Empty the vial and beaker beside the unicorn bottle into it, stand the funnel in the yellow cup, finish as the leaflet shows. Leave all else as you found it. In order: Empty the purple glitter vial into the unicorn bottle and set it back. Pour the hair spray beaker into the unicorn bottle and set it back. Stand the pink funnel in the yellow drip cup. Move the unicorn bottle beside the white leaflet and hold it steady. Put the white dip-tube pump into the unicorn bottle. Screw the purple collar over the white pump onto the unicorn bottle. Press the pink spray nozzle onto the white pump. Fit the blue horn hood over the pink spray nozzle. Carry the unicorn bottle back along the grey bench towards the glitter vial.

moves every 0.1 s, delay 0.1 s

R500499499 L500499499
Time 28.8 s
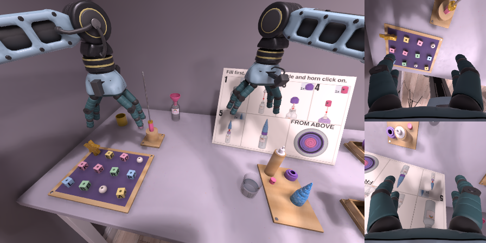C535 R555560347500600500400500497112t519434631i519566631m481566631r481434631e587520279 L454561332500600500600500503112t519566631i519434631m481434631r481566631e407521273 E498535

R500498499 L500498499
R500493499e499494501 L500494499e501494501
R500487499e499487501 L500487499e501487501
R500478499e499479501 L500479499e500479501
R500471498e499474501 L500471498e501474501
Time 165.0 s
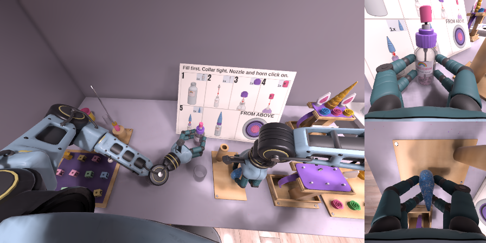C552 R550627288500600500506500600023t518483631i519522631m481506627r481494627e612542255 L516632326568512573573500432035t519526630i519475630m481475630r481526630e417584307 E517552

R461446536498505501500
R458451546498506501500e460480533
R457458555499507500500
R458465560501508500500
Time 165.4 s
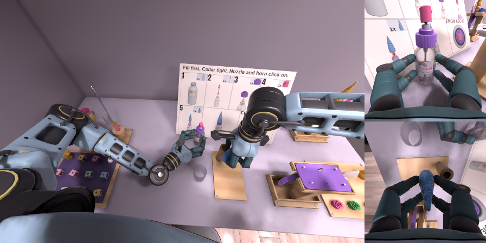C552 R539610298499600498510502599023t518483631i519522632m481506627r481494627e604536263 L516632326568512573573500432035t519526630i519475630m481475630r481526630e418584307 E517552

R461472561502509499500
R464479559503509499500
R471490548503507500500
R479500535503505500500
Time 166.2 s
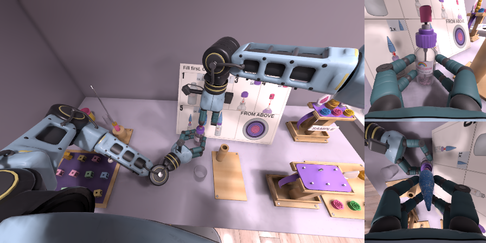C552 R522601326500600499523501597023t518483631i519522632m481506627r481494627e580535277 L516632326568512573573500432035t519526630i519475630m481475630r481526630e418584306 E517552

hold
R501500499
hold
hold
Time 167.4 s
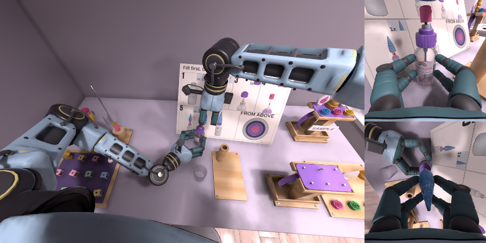C552 R522601326500600500524500597023t518483631i519522632m481506627r481494627e580535278 L516632326568512573573500432035t519526630i519475630m481475630r481526630e418584306 E517552

R497507496
R498513497
R500518498
R500521499
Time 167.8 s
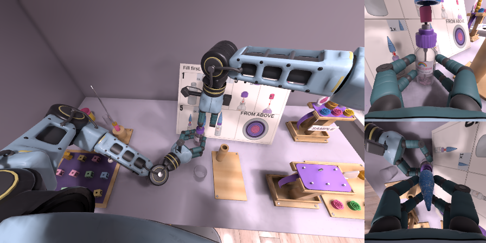C552 R521603325500600500524500597023t518483631i519522632m481506627r481494627e580536278 L516632326568512573573500432035t519526630i519475630m481475630r481526630e418584306 E517552

R500518499
R500514499
R501510499
R501507499
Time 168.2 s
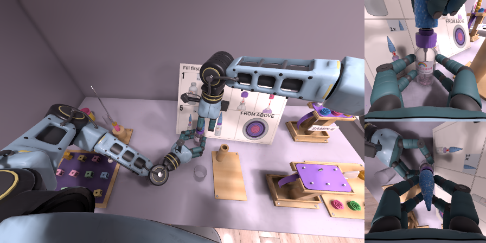C552 R521609325500600500524500597023t518483631i519522632m481506627r481494627e580539279 L516632326568512573573500432035t519526630i519475630m481475630r481526630e418584306 E517552

Ri500480493
hold
hold
R500504499t500518492i500468485m500484491r500516491
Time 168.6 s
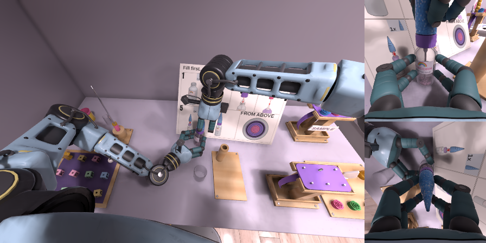C552 R521610325500600500524500597022t518483631i519522632m481506627r481494627e580539279 L516632326568512573573500432035t519526630i519475630m481475630r481526630e418584306 E517552

R500506499t500528485i500456471m500472479r500528479
R500508499500500500500t500531482i500453467m500469475r500531475
R500510498r500531475
R501512498
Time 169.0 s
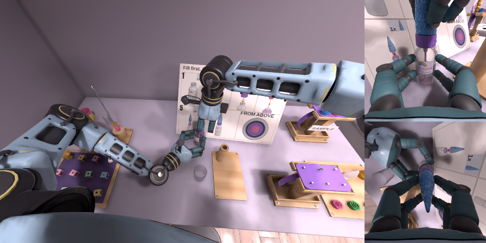C552 R521611326500600500524500597021t518484630i519521631m481505627r481495627e580540279 L516632326568512573573500432035t519526630i519475630m481475630r481526630e418584307 E517552

R501513499e497504502
R501513499e497501501
Re496503502
hold
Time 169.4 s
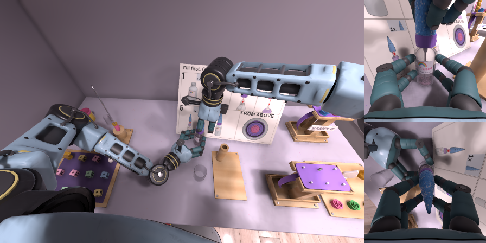C552 R521612326499600501524499597021t518484630i519521631m481505627r481495627e580540280 L516632327568512573573500432035t519526630i519475630m481475630r481526630e418584307 E517552

hold
R501506499
R501501499
R500498499498500499500
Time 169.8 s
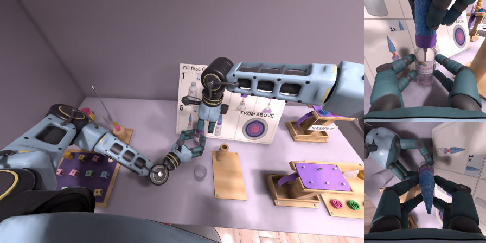C552 R521612326499600501524499597021t518484629i519521631m481505627r481495627e580540280 L516632327568512573573500432035t519526630i519475630m481475630r481526630e418584307 E517552

R500497499
R500497498
R500497498499500499500
hold
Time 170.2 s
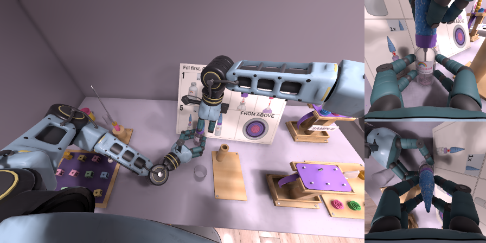C552 R521611326499600500524500597021t518484630i519521631m481505627r481495627e580539279 L516632326568512572573500432035t519526630i519475630m481475630r481526630e418584306 E517552

hold
hold
Rt500517493i500473489m500483490r500517490
Rt500501500i500501500m500501500r500501500
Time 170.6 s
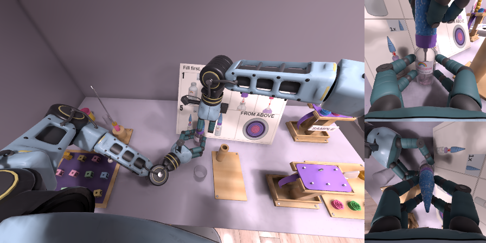C552 R521611325500600499524501597021t518484630i519521631m481505627r481495627e579539279 L516632326568512572573500432035t519526630i519475630m481475630r481526630e418584306 E517552

Rt500498500i500502500m500502500r500498500
Rt500496500i500504500m500504500r500496500
Rt500492500i500506500m500512502r500487502
Rt500491501i500507500m500514503r500485503
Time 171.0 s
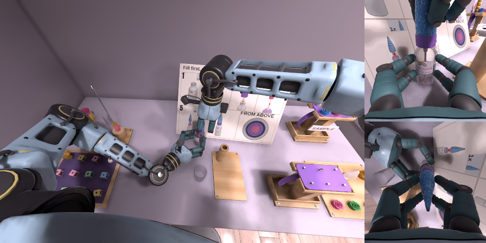C552 R521610325500600499524501597027t518482630i519525631m481508627r481493627e579539279 L516632326568512573573500432035t519526630i519475630m481475630r481526630e418584306 E517552

Rt500495501i500503500m500514503r500486503
Ri500498500m500510502r500490502
R501500499i500496500
hold
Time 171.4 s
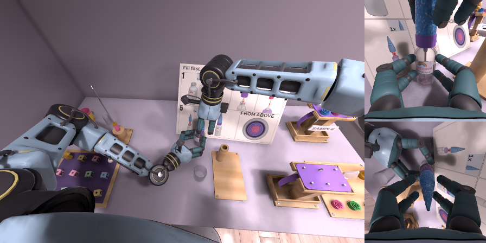C552 R521610325500600499524501597039t518474631i519529631m481522630r481478630e579539279 L516632326568512573573500432035t519526630i519475630m481475630r481526630e418584306 E517552

hold
Rm500501500r500498500
Rr500499500
hold
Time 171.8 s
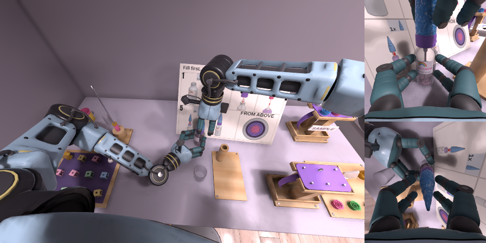C552 R521610325500600499524501597036t518474631i519526631m481525631r481475631e580539279 L516632326568512573573500432035t519526630i519475630m481475630r481526630e418584306 E517552

R500491499 L498495500500499500500
R500477499 L495485500500497500500
R500462499 L484477501500492499500
R501452498 L468473503500486499500e481490494
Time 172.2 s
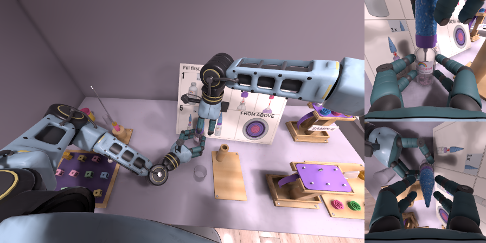C552 R521608325500600499524501597036t518474631i519526631m481525631r481474631e580538278 L515631326567512573574500432035t519526630i519475630m481475630r481526630e417583306 E517552

R508453496 L452474506499479498500e476491490
R521462492 L440477510498473499500e474492487
R538472488 L435483517498469499500e475494486
R555479483 L434489525499467500500e480495488
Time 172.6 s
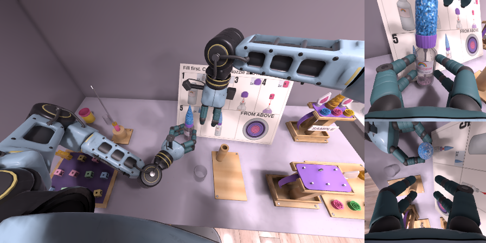C552 R523595325500600500524500597036t518474631i519526631m481525631r481474631e582532276 L503623328553512584585498447035t519526630i519475630m481475630r481526630e410580304 E517552

R559485481 L438494534500467500500
R554489482 L442499543500467501500
R540493486500500499500 L446503550500468501500
L449506555500468501500
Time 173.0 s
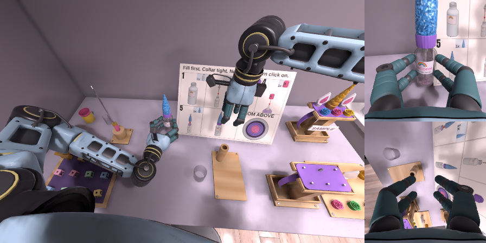C552 R539589320499600500524500597036t518474631i519526631m481525631r481474631e595530268 L482621338522514597598497478035t519526630i519475630m481475630r481526630e404579300 E517552

R511498495 L450507558501469501500
R504499498 L452508559500469501500
L453509559500470501500
L454510557499471501500
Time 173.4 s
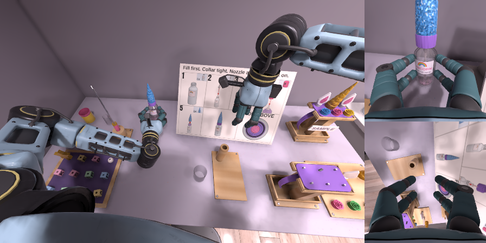C552 R545588318500600500524500597036t518474631i519526631m481525631r481474631e599530264 L466623356490514599599499511035t519526630i519475630m481475630r481526630e405579301 E517552

L459513551499474501500
L466515540499479500500
L476517527499485500500
L486517515
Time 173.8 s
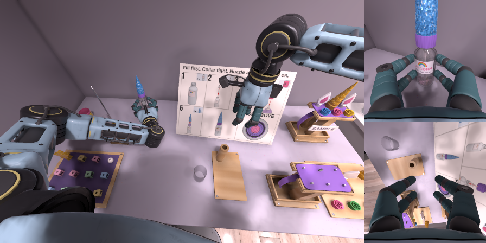C552 R545588318500600500524500597036t518474631i519526631m481525631r481474631e599530264 L452627372462514592592500538035t519526630i519475630m481475630r481526630e410581303 E517552

L494515506
hold
hold
hold
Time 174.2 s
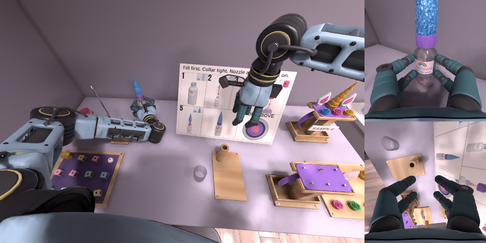C552 R545588318500600500524500597036t518474631i519526631m481525631r481474631e599530264 L449632376456515588589500545035t519526630i519475630m481475630r481526630e413583304 E517552

hold
hold
hold
hold
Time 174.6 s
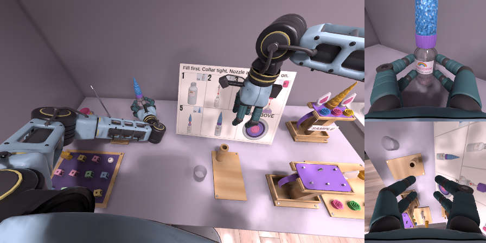C552 R545588318500600500524500597036t518474631i519526631m481525631r481474631e599530264 L449632376456514588589500545035t519526630i519475630m481475630r481526630e413583304 E517552

R499500500 Lt500484496r501470487
hold
hold
hold
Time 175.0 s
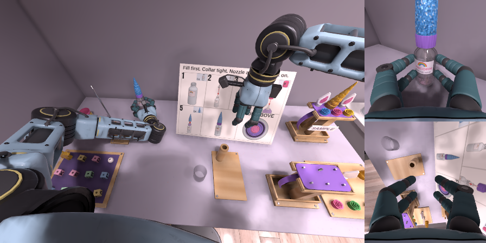C552 R545588318500600500524500597036t518474631i519526631m481525631r481474631e599530265 L449632376456514588589500545035t519526630i519475630m481475630r481526630e413583304 E517552

hold
L500499499500500500500
hold
hold
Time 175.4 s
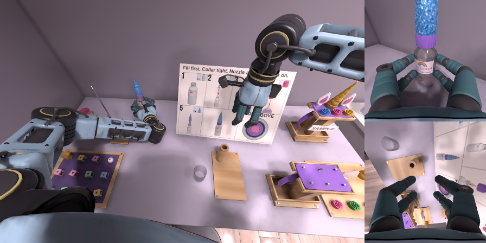C552 R545588318500600500524500597036t518474631i519526631m481525631r481474631e599530265 L449632376456514588589500545035t519526630i519475630m481475630r481526630e413583304 E517552

hold
hold
hold
hold
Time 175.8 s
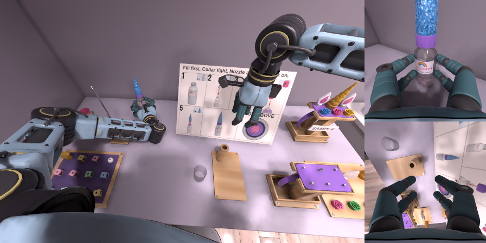C552 R545588318500600500524500597036t518474631i519526631m481525631r481474631e599530264 L449632376456514588589500545035t519526630i519475630m481475630r481526630e413583304 E517552

hold
hold
hold
hold
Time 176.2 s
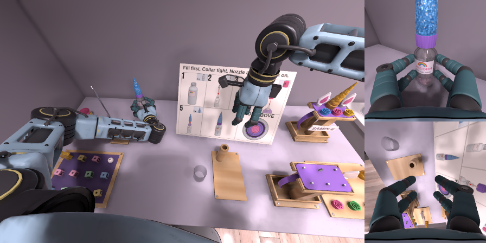C552 R545588318500600500524500597036t518474631i519526631m481525631r481474631e599530264 L449632376456514588589500545035t519526630i519475630m481475630r481526630e413583304 E517552

hold
Lt500487497i501523492m501524492r501475491
Lt500495499i500509498m500509498r500490498
Lt500501500i500499500m500499500r500501500
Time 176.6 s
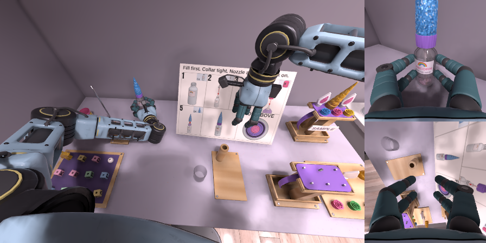C552 R545588318500600500524500597036t518474631i519526631m481525631r481474631e599530264 L449632376456514588589500545035t519526630i519475630m481475630r481526630e413583304 E517552

Lt500503500i500497500m500497500r500503500
Lt500505500i500496500m500496500r500505500
Lt500512500i500488500m500488500r500512500
Lt500510501
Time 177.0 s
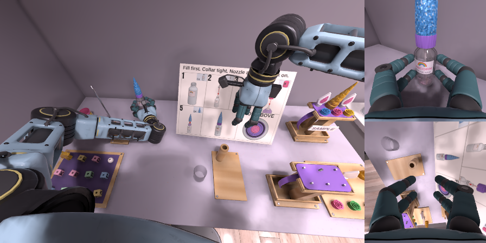C552 R545588318500600500524500597036t518474631i519526631m481525631r481474631e599530264 L449632376456515588589500545041t519529630i519472630m481472630r481529630e413583304 E517552

Lt500506501i500492501m500491501r500507501
hold
Lr500501500
L501499498
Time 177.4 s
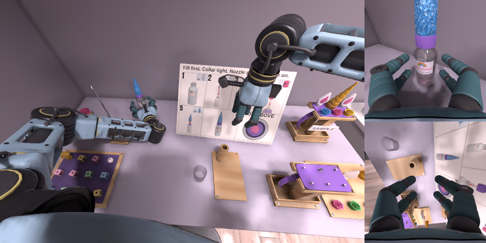C552 R545588318500600500524500597036t518474631i519526631m481525631r481474631e599530264 L449632376456515588589500545061t519539631i519462631m481462631r481539631e413583304 E517552

L504497491
L509496482499500500500
L511492475498501499500
L509488474497501498500
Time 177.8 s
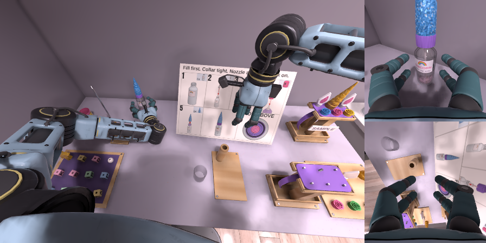C552 R545588318500600500524500597036t518474631i519526631m481525631r481474631e599530264 L450631374456515588589500545061t519539631i519461631m481461631r481539631e412583304 E517552

L501480477493501496500
L491472481490500495500
L486470485489499494500
L486473487490499495500
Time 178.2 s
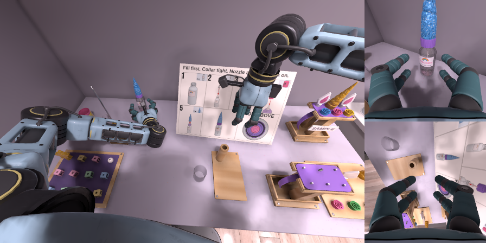C552 R545588318500600500524500597036t518474631i519526631m481525631r481474631e599530264 L451627367457522588590500544061t519539631i519461631m481461631r481539631e408580302 E517552

L490481491493499497500
hold
L498495497
hold
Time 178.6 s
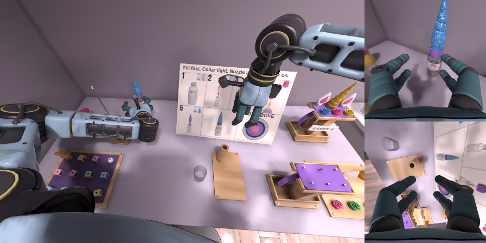C552 R545588318500600500524500597036t518474631i519526631m481525631r481474631e599530265 L447620364458532585590500544061t519539631i519461631m481461631r481539631e402575300 E517552

hold
hold
L507495493499504496500
L516491487498509493500
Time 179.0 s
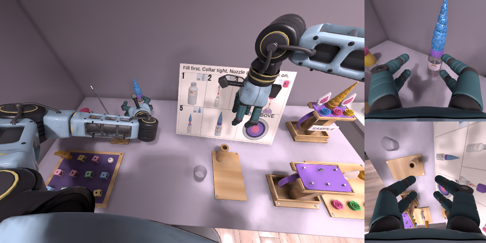C552 R545588318500600500524500597036t518474631i519526631m481525631r481474631e599530264 L447620363458532585589500545061t519539631i519461631m481461631r481539631e401575300 E517552

L525485481496514491500
L530481478494518492500
L527480481492518497500
L521482486491516502500
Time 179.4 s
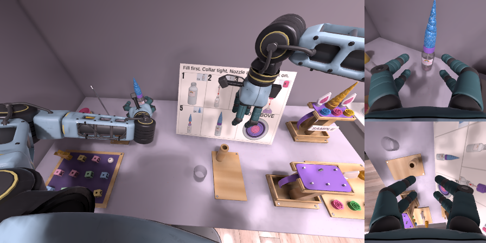C552 R545588318500600500524500597036t518474631i519526631m481525631r481474631e599530264 L453617359471538588594495534061t519539631i519461631m481461631r481539631e398572298 E517552

L514488491493511504500
hold
hold
hold
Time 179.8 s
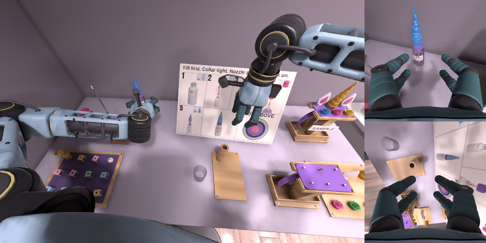C552 R545588318500600500524500597036t518474631i519526631m481525631r481474631e599530265 L459613356482545588598499521061t519539631i519461631m481461631r481539631e396570296 E517552

hold
L500499499
hold
hold
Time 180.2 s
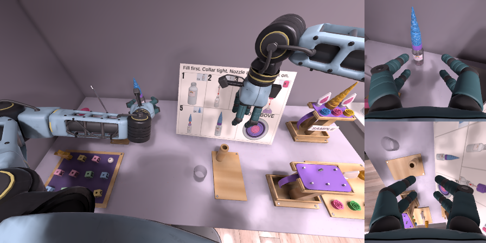C552 R545588318500600500524500597036t518474631i519526631m481525631r481474631e599530264 L459612355482545588598499520061t519539631i519461631m481461631r481539631e396569296 E517552

hold
hold
hold
hold
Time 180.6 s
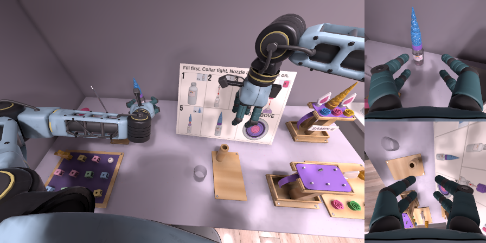C552 R545588318500600500524500597036t518474631i519526631m481525631r481474631e599530264 L459612356482545588598499520061t519539631i519461631m481461631r481539631e396569296 E517552

hold
hold
hold
hold
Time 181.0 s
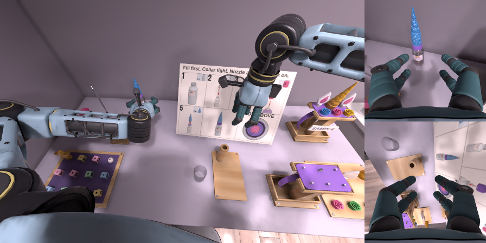C552 R545588318500600500524500597036t518474631i519526631m481525631r481474631e599530264 L459612356482545588598499520061t519539631i519461631m481461631r481539631e396569296 E517552

hold
hold
hold
hold
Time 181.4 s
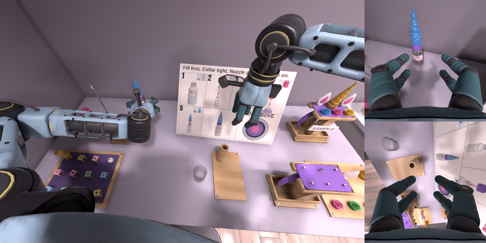C552 R545588318500600500524500597036t518474631i519526631m481525631r481474631e599530264 L459612356482545588598499520061t519539631i519461631m481461631r481539631e396569296 E517552

done
